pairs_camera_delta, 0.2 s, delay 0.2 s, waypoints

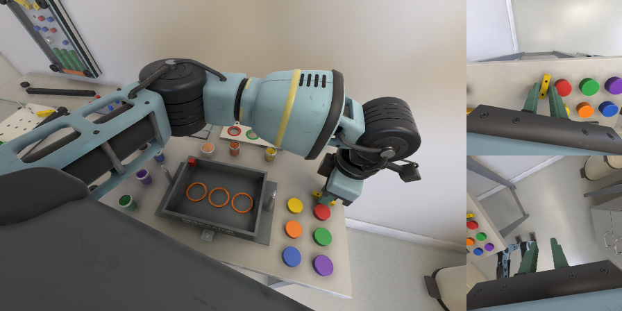R 428 157 193, 0 59 80, 91 32 -24, 26. L 213 90 438, 0 60 80, -50 69 -52, 20. Base. Camera 430, 0 -60 -80

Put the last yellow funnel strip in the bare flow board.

R: position x=+0 y=-1 z=+1 rotation rx=-0.2 ry=-0.1 rz=+0.1 | L: position x=-2 y=-5 z=-4 rotation rx=+0.3 ry=+0.3 rz=+0.1 | base forward=+0 left=+0 turn_left=+0.0
